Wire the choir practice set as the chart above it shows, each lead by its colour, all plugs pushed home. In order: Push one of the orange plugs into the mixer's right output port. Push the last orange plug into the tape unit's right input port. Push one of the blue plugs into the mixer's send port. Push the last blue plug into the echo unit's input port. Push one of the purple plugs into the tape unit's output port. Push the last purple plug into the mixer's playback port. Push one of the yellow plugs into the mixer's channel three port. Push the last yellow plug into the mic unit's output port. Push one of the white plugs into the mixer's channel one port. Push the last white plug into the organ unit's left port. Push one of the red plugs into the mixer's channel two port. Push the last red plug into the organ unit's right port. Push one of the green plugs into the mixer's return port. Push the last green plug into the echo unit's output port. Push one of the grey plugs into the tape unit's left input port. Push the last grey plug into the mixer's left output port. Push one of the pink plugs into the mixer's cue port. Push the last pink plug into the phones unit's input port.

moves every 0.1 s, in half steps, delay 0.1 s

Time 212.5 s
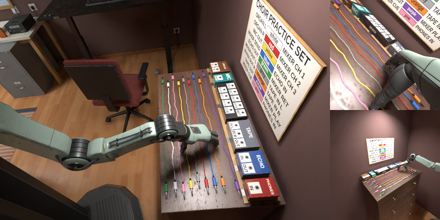C549 R511690363500600500594500534115t519487648i527625649m505626650r484626645e401651339

hold
Rm500498500
Ri497500500m500477498r500488501
Ri495500500m501448482r500451492
Ri493500499m502437455r502431465
Rm502456451r503443438
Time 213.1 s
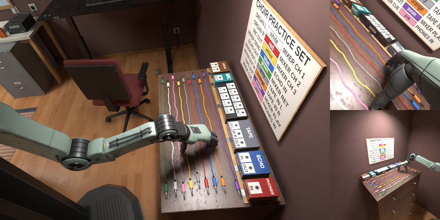C549 R511690363500600500594500534105t519487648i524625649m505597645r484605646e401651339

Rm502482466r504475447
Rm501496487r501495472
Rm500498492
Rm500500494
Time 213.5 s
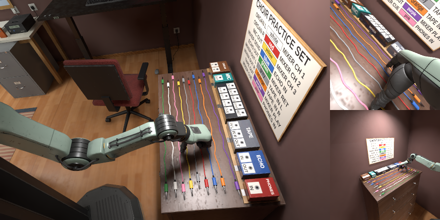C549 R511690363500600500594500534081t520487647i520621650m508553595r487549582e401651339

Rm500500496
R500498500e502506501
Re504512500
Re504518500
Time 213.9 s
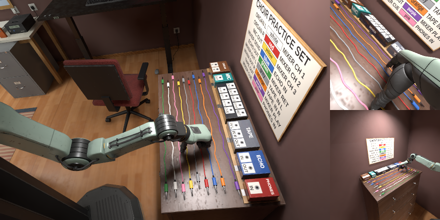C549 R511690363500600500594500534081t520487647i520621650m508553590r487548580e401651339

Re506522501
R500498500e508528502
Re511530501
Re511532501
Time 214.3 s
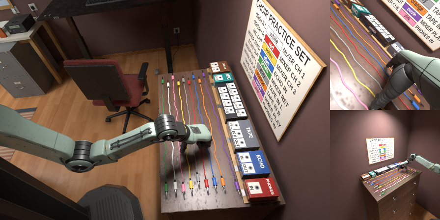C549 R511690363500600500594500534081t520487647i520621650m508553590r487548580e402656339

Re512532502
Re515532501
Re515532501
Re515532501
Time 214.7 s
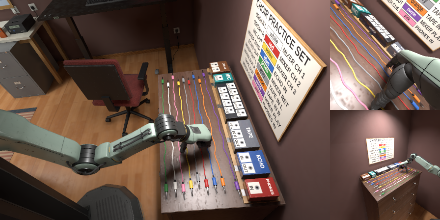C549 R511690363500600500594500534081t520487647i520621650m508553590r487548580e405664339

R500500500e515528501
Re512524502
Re511522501
R500502500e511518501
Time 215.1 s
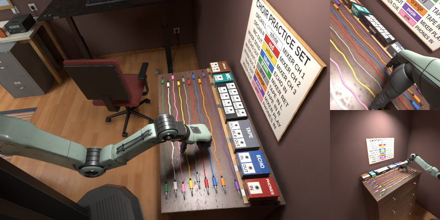C549 R511690363500600500594500534081t520487647i520621650m508553590r487548580e408670339

Re508512502
hold
hold
hold
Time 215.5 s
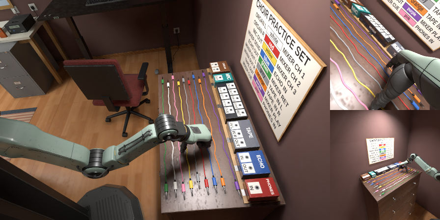C549 R512690363500600500594500534081t520487647i520621650m508553590r487548580e409673340

hold
R502474505t500502500i500499500
R505446516502502501500t500505501i500496500
R513434540504506502500t500508501i500494500
R519436567505510503500t500509501i500494499
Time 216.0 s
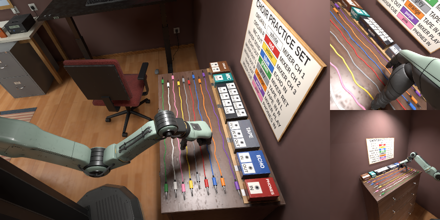C549 R512684365500600501594500533075t520490648i520615651m508553590r487548580e412671340

R524448584507512504500t500510500
R525460594509514505500t500510500
R524464596508512502500t500510500i500497499
R524464596509512500500t500509499i500493500
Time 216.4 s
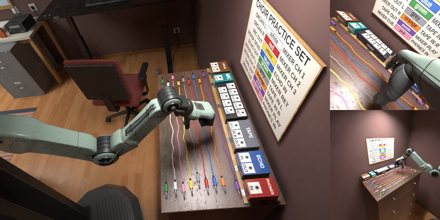C549 R517673383497600506597501524059t520502649i520609650m508553590r487548580e421663350

R522464597511512501500t500510493i500491495
R522468597509510500500t501511485i500490489
R520472601509510500500t501509484i501491485
R517476601510512498500t501506488i502492486
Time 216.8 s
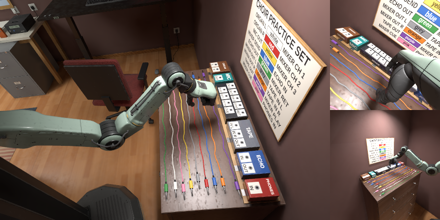C549 R522665405496599513599502516039t520517641i520597645m508553590r487548580e427654361

R515478600511512497500t501506494i502492492
R513480601511514497500t501508497i501491496
R510488602511514497500t501510499i501490499
R508504597509514496500i501494500
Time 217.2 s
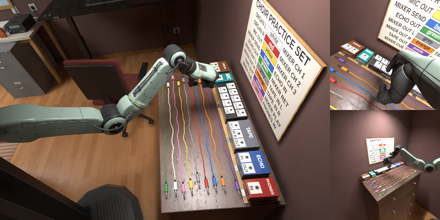C549 R525660428498598520600501506024t522526629i522586631m508553590r487548580e429644373

R503528567507510495500i500495500
R502544535506506497500t500501500i500497500
R502534510
Rt500502500
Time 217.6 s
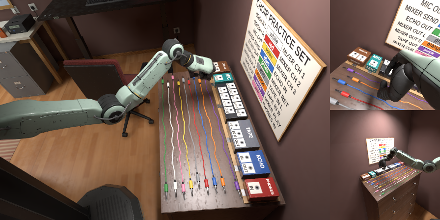C549 R526665444501597525600499499013t522533629i523578631m508553589r487548580e428641381

Rt500500499i500498499
Rt500504498i501494498m500500498r500501497
Rt500502500i500499500m500500501r500500499
R501500498t500502500i500498500m500500499
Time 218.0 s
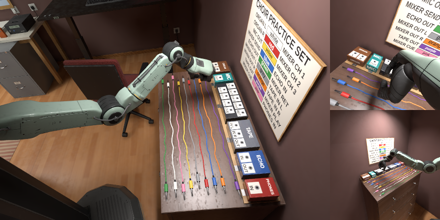C549 R526666444502596526600498499010t522535628i524575630m508552589r487548579e427642380

R502500496t500500501i500503501m500500501 B500500502
R503500495r500500501 B500500503
R502500496 B500500504
R504500493500502500500 B500500505
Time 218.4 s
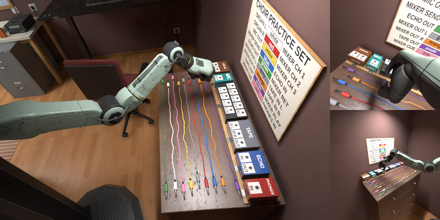C549 R526666444502596526600498499009t522536629i524576630m508552589r487548579e427642380

R505500491 B500500507
R508498489500502500500 B500500507
R510498485 B500500508
R513500480500504500500 B500500509
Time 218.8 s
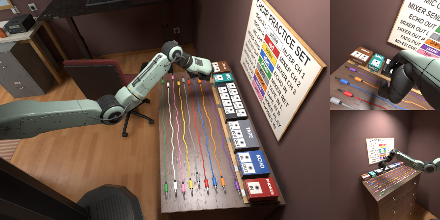C549 R525666446502596526600498500009t522536629i524577631m508552589r487548580e427642381

R511500479 B500500511
R512500477498504499500 B500500511
R516500474498504499500 B500500512
R520500470500504500500 B500500513
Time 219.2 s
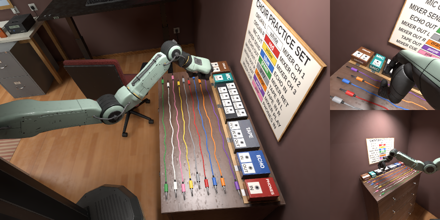C549 R524666447502597526600498500009t522536629i524577631m508552589r487548580e426642382

R521500468500504500500 B500500514
R520500465500506500500 B500500515
R521500464500506500500 B500500516
R522500462500506500500 B500500517
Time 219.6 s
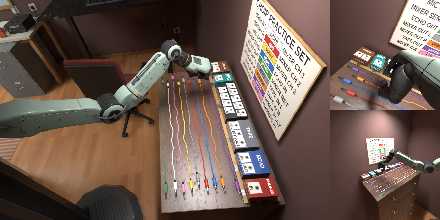C549 R524666448501597526600498501009t522536629i524577631m508552589r487548580e426642383

R526498459500506500500 B500500518
R528498456500506500500 B500500518
R528500456500508500500 B500500519
R529500452500508500500 B500500520
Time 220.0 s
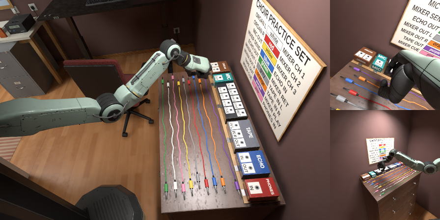C549 R523666449501597526600498502009t522536629i524577631m508552589r487548580e425642384

R529500452500508500500 B500500520
R531500449500508500500 B500500520
R532500447500508500500 B500500521
R535500446498508499500 B500500522
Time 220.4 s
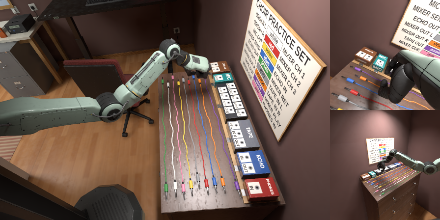C549 R522666450501597526600499502009t522536629i524577631m508552589r487548580e425642385

R535500446498508499500 B500500523
R533500445500508500500 B500500523
R534500443500508500500 B500500523
R538500441500510500500 B500500523
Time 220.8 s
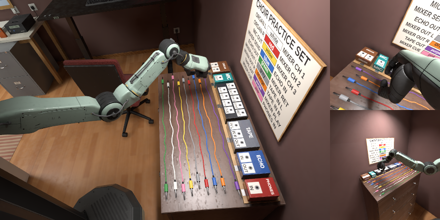C549 R522666451501597526600499502009t522536629i524577631m508552589r487548580e424642386

R539498439500510500500 B500500524
R539498439500510500500 B500500524
R539500439500510500500 B500500525
R539500439498510499500 B500500525
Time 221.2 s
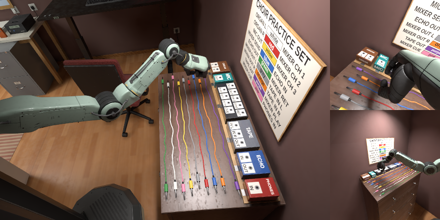C549 R521666451501597526600499502009t522536629i524577631m508552589r487548580e423642387

R540500437498510499500 B500500524
R540500435500510500500 B500500524
R540500435500510500500 B500500525
R540500437500510500500 B500500525
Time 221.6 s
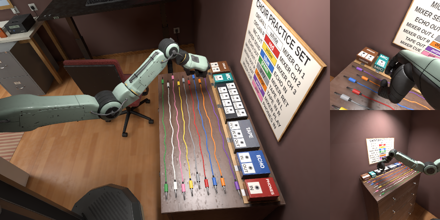C549 R521666452501597526600499502009t522536629i524577631m508552589r487548580e423642387

R540500437500510500500 B500500524
R540500435500510500500 B500500524
R540500435498510499500 B500500524
R540500437498510499500 B500500523
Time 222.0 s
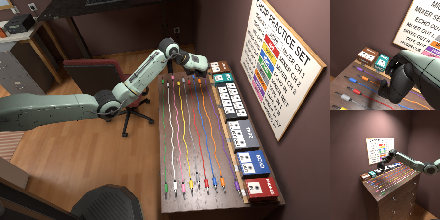C549 R521666452500596526600499503009t522536629i524577631m508552589r487548580e422641388

R537500438500510500500 B500500523
R536500440500508500500 B500500523
R538500441500508500500 B500500523
R538500441501510498500 B500500522
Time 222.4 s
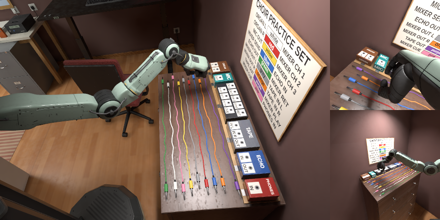C549 R521666451500597526600499503009t522536629i524577631m508552589r487548580e422641388

R537500442501510498500 B500500521
R537500442498508499500 B500500521
R536498444498508499500 B500500521
R532500447500508500500 B500500520
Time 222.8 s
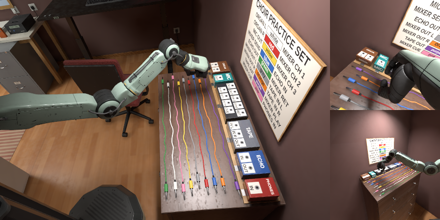C549 R522666451501597526600498503009t522536629i524577631m508552589r487548580e421640388

R532500447500508500500 B500500519
R534500448500508500500 B500500518
R533498450500508500500 B500500518
R529498452500508500500 B500500517
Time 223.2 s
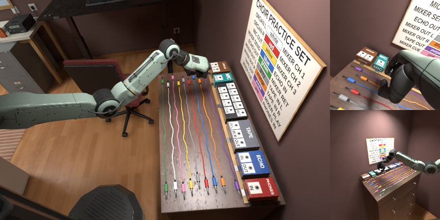C549 R522666450501597526600498502009t522536629i524577631m508552589r487548580e421640388

R528500456500508500500 B500500516
R527500458500508500500 B500500515
R527500458498506499500 B500500514
R524500458498506499500 B500500513
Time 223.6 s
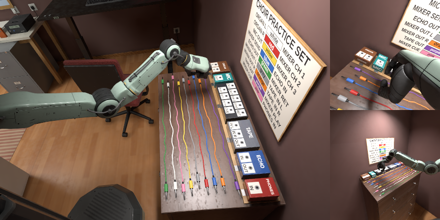C549 R523666450501596526600499501009t522536629i524577631m508552589r487548580e421639388

R522500462500506500500 B500500513
R520500465500506500500 B500500512
R520500470 B500500510
R520500470500504500500 B500500509
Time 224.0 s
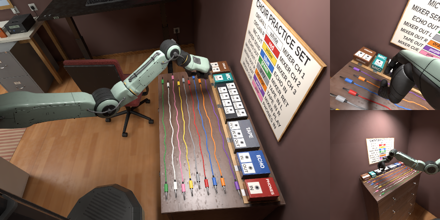C549 R523666449501597526600498501009t522536629i524577631m508552589r487548580e421639388

R517500471500506500500 B500500508
R516500474 B500500507
R513498480500502500500 B500500506
R509498482500502500500 B500500506
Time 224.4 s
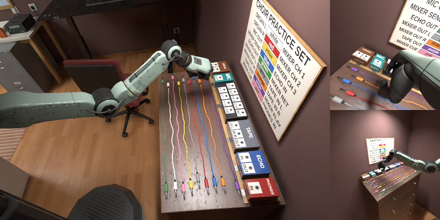C549 R524666447501597526600499500009t522536629i524577631m508552589r487548580e421638388

R508500484500504500500 B500500505
R507500486
R508500489 B500500501
R508500489500502500500
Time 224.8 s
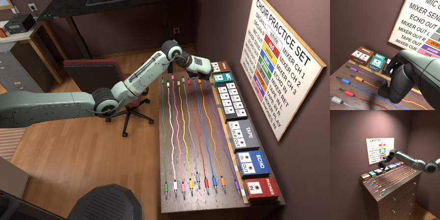C549 R525666446501597526600499500009t522536629i524577631m508552589r487548580e422638387

R506500488
R504498488 B501500500
R500500491 B502500500
R499500493 B503500500
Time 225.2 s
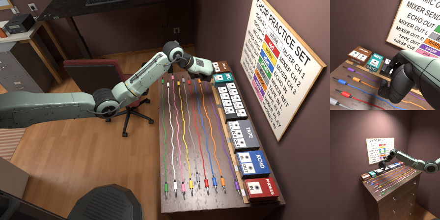C549 R526666444501597526600499499009t522536629i524577631m508552589r487548580e422638386

R497500494 B504500500
R496500491 B505500500
R495502488 B506500500
R495500488 B507500500
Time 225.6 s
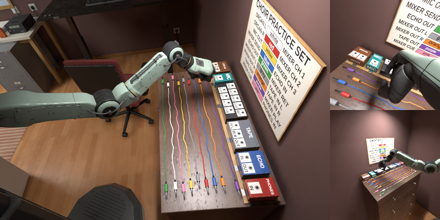C549 R526666444502597526600499499009t522536629i524577631m508552589r487548580e422639387

R495498488 B507500500
R494500486 B508500500
R493500483 B509500500
R493500483 B509500500
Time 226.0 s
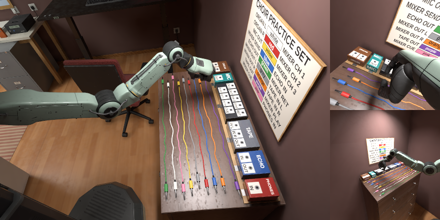C549 R526666444502597526600499499009t522536629i524577631m508552589r487548580e423642388

R493500483500500500500 B510500500
R491500479 B511500500
R491502479 B512500500
R491500479 B512500500
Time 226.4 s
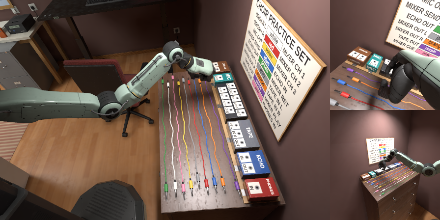C549 R526666444502597526600498499009t522536629i524577631m508552589r487548580e423645390

R490500477 B513500500
R489500474 B514500500
R491500475 B514500500
R491500475 B514500501
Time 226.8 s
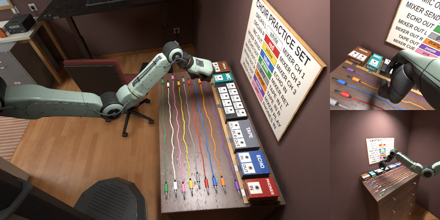C549 R526666444502597526600498499009t522536629i524577631m508552589r487548580e424649393

R487500473 B515500501
R488500471 B515500500
R488500471 B516500500
R488500471 B516500500
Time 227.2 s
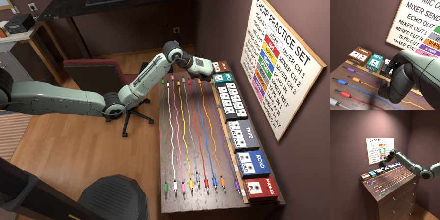C549 R526666444502597526600498499009t522536629i524577631m508552589r487548580e424652395

R488500471 B516500500
R489502469 B516500500
R487498468 B517500500
R486498470 B517500500
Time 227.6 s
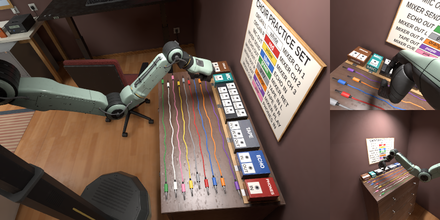C549 R526666444502597526600498499009t522536629i524577631m508552589r487548580e425656398

R486502470 B517500500
R487502468 B517500500
R487500468 B517500500
R489500469 B517500500
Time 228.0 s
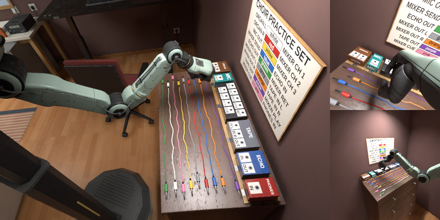C549 R526666444502597526600498499009t522536629i524577631m508552589r487548580e426659402

R489498469 B517500501
R486500470 B517500501
R486502470 B516500500
R488500471 B516500500
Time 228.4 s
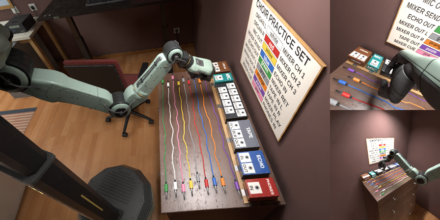C549 R526666445502597526600498499009t522536629i524577631m508552589r487548580e427662405

R488498471 B516500500
R488500471 B516500500
R490500472 B515500500
R489500474 B515500500
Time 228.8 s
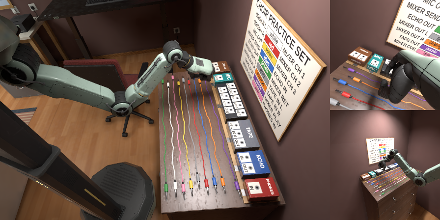C549 R526666444502597526600498499009t522536629i524577631m508552589r487548580e428664409

R489500474 B514500500
R489500474 B514500500
R490500477 B513500500
R491498477 B513500500
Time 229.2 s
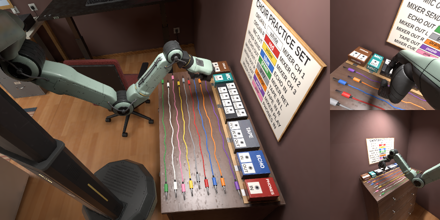C549 R526666445502597526600498499009t522536629i524577631m508552589r487548580e429666412

R491500477 B512500500
R491500477 B511500500
R491500479 B511500500
R491500482 B510500500
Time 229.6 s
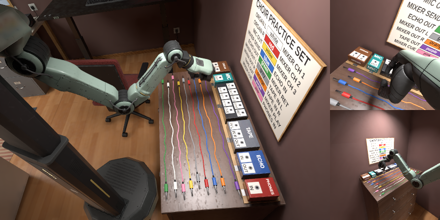C549 R526666445502597526600498499009t522536629i524577631m508552589r487548580e429667414

R492500485 B509500500
R494498486 B509500501
R495498484 B508500501
R496500487 B507500500
